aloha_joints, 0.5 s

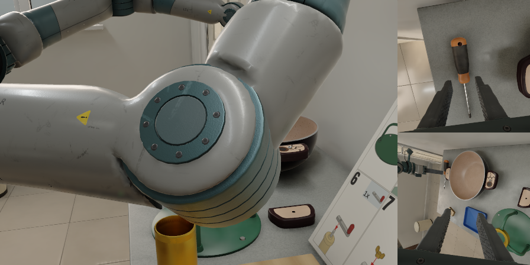R joints 86 37 -40 87 112 -101 61, 619 -157 338, 0 71 -71, 0 -71 -71, 50. L joints 114 42 -124 79 -69 77 28, 694 372 67, 0 0 -100, -2 -100 0, 44. Torso joints 621. Base. Camera 378 -755 383, 17 93 -32, 98 -19 -4
[1.984, 0.734, -2.165, 1.374, -1.203, 1.340, 0.488, 0.34, 1.504, 0.640, -0.690, 1.512, 1.959, -1.756, 1.059, 0.39, 0.621, 0.000, 0.000, 0.000]

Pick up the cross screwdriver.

[1.905, 0.736, -2.171, 1.382, -1.244, 1.263, 0.503, 0.34, 1.504, 0.641, -0.690, 1.513, 1.959, -1.756, 1.059, 0.39, 0.621, 0.000, 0.000, 0.000]
